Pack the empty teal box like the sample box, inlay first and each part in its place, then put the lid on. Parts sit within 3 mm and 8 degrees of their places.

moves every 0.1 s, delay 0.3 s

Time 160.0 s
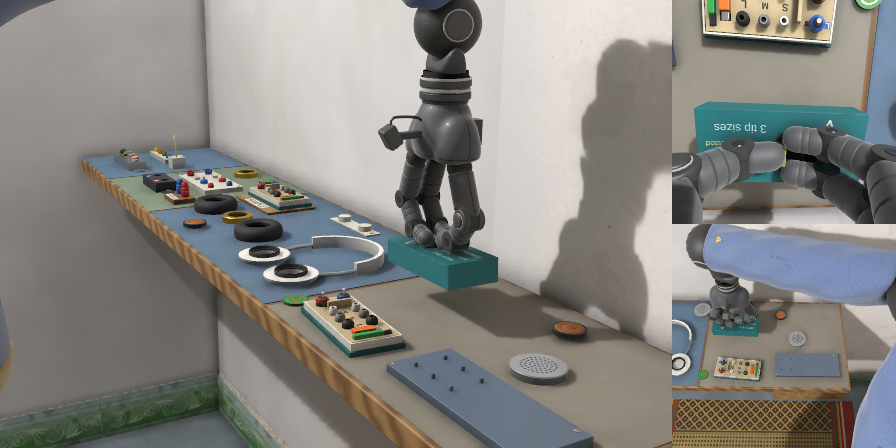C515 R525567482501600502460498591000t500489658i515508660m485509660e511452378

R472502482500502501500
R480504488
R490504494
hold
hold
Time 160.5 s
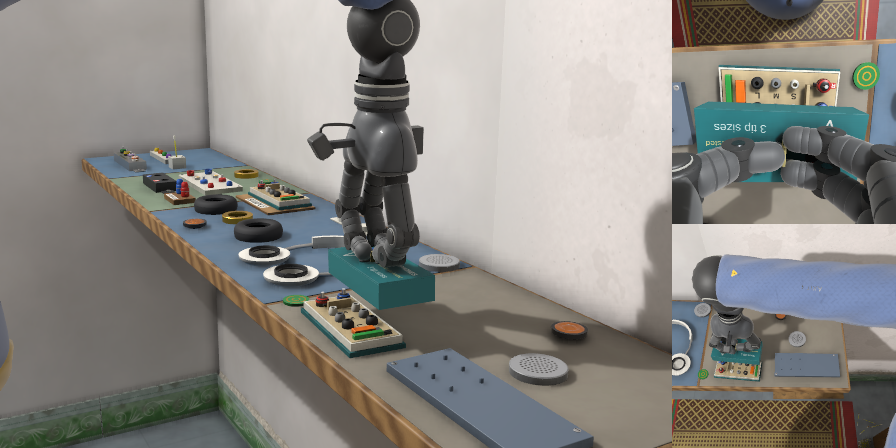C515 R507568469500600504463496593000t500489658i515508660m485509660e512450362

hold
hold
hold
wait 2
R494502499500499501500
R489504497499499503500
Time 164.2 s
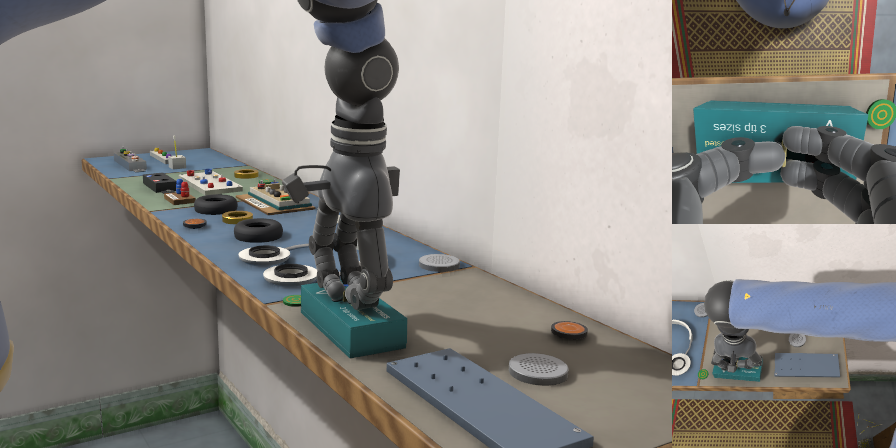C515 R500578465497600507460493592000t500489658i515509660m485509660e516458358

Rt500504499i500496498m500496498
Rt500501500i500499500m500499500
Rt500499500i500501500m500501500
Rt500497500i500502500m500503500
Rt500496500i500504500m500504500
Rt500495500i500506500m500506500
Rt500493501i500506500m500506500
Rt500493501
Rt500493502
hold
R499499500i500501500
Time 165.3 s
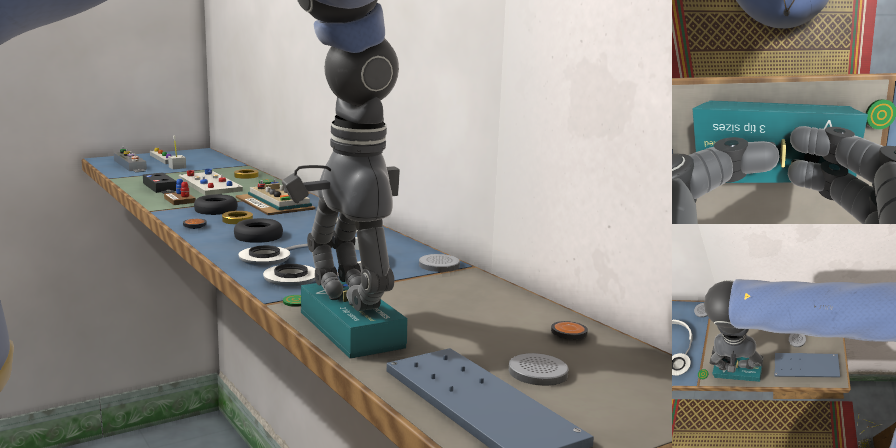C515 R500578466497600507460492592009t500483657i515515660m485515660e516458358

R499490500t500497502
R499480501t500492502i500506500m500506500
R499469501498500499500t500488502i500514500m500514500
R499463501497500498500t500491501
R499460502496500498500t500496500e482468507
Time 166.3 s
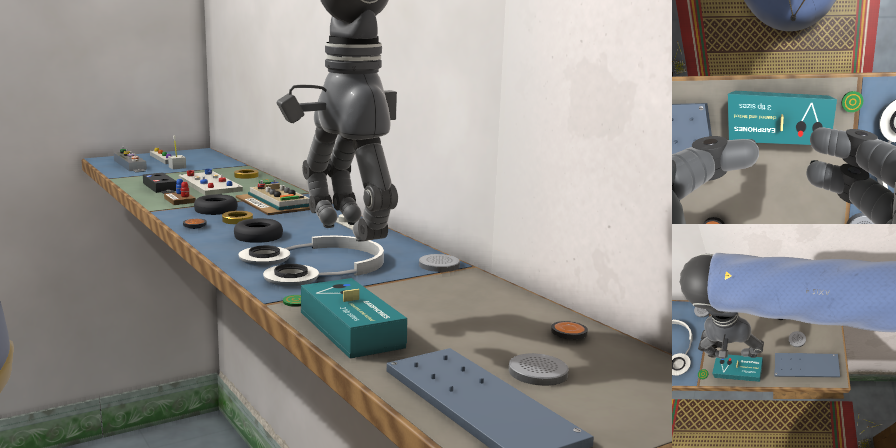C515 R500555465500600502460498592040t500468660i515530660m485530660e508443358

hold
R499501501500500499500
hold
hold
hold
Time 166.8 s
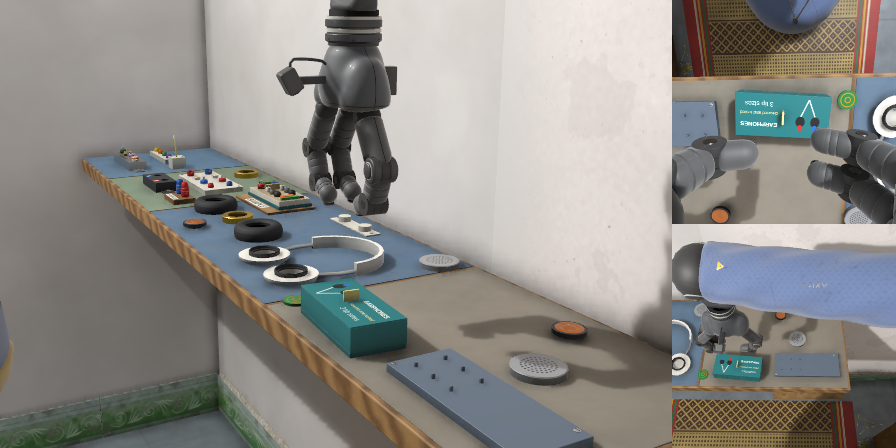C515 R500550465500600500461500592040t500468659i515531660m485531660e505439359

hold
hold
hold
hold
hold
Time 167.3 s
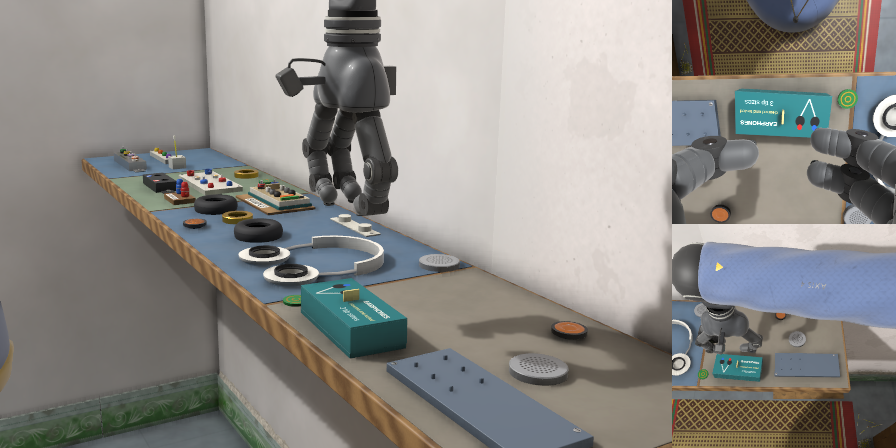C515 R500550466500600500461500592040t500468659i515531660m485531660e505439359

hold
hold
hold
hold
hold
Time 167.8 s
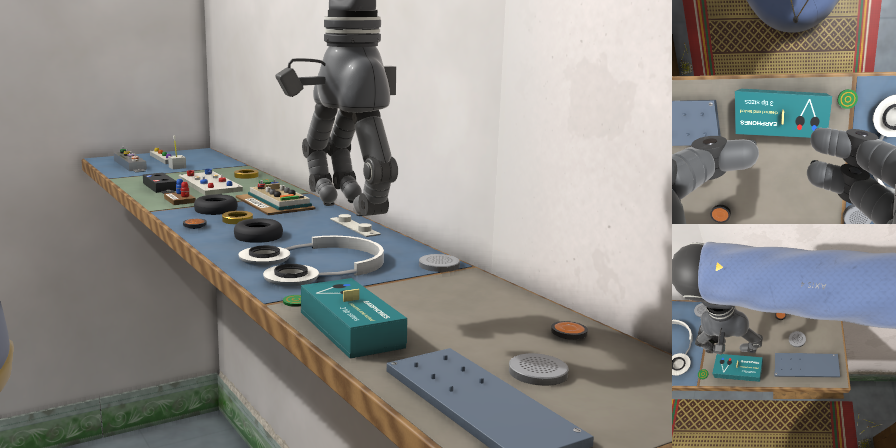C515 R500550466500600500461500592040t500468659i515531660m485531660e505439359

done
